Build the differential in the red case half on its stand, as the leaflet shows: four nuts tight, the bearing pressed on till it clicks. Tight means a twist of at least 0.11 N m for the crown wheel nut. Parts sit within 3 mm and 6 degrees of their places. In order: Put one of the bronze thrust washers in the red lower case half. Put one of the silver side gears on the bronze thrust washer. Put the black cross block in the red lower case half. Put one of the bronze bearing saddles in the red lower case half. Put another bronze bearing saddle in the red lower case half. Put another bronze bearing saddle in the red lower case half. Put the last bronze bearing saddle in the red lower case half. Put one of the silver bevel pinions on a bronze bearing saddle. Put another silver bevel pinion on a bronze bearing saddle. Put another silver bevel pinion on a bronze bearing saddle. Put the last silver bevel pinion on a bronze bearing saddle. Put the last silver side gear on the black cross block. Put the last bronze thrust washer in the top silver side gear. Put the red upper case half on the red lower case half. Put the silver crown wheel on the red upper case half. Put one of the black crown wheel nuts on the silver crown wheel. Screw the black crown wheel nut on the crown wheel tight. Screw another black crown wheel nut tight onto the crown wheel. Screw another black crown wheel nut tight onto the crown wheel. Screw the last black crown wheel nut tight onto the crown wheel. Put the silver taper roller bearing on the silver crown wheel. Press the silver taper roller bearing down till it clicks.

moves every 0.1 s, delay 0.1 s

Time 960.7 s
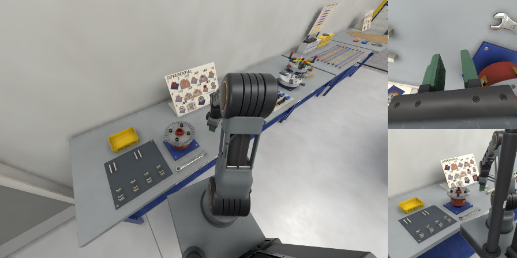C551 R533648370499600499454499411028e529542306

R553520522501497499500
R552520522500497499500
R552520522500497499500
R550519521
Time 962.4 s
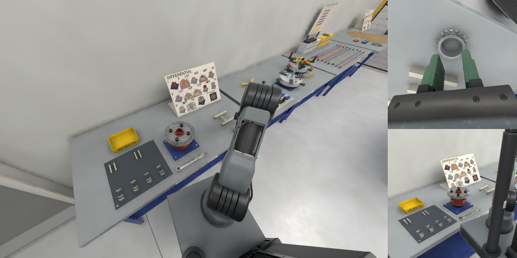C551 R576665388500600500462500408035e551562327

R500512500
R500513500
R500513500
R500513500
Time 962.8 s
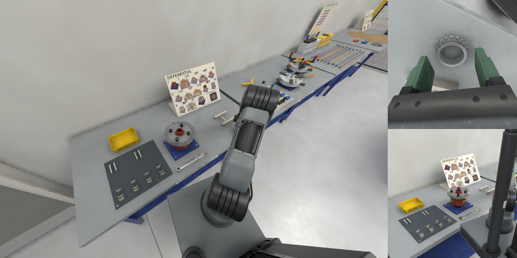C551 R576671388500600500462500408070e552564329

R500512500
R500512500
R500510500
R500507500
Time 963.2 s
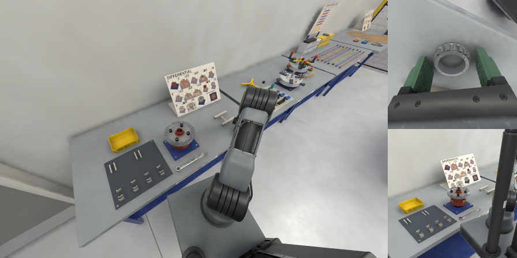C551 R576676388500600500462500408070e553567332

R500503500
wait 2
R500501500500500500460
R500501500500500500460
R500501500500500500460
hold
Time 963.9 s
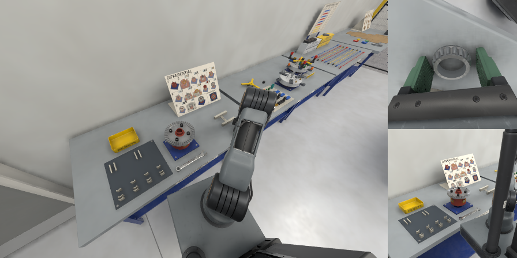C551 R576677388500600499462499408070e553569332

hold
R500501501501500500460
R500501500501500499490
R500501500500500499490
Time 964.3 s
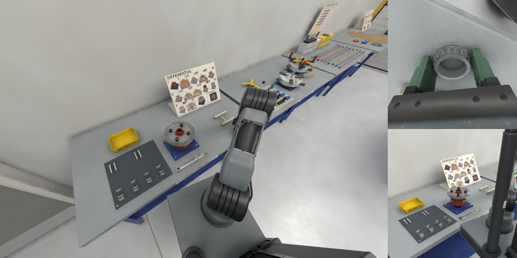C551 R576677388500600500462500408058e553568332

R500500500500500500490
R500497501
R500490501
R500479500
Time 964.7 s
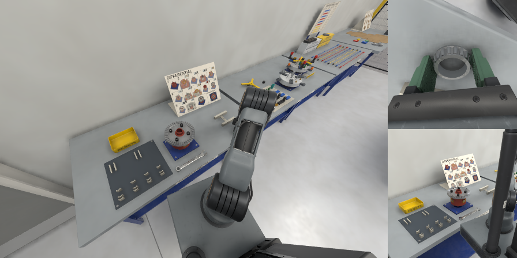C551 R576676388500600500461500408058e553568332

R498468499500499500500
R493458498500498500500
R483454495500495500500
R470453492500491500500
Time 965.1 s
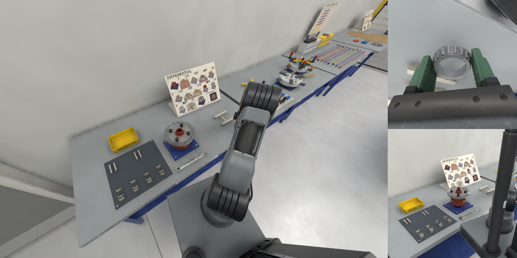C551 R575664387500600500463500407058e550561327

R458455488500488500500
R449458486499485500500
R444467484499483501500
R443478484499483501500
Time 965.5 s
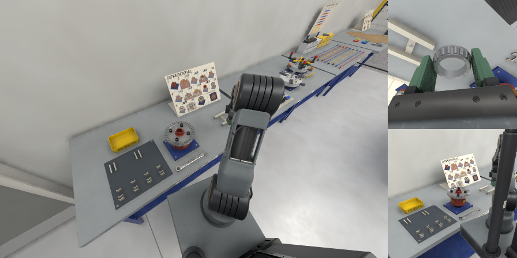C551 R555642382501600500483501401058e539548314

R443488484499483500500
R442496484500483500500
R442499484500483501500
R443500484500483501500
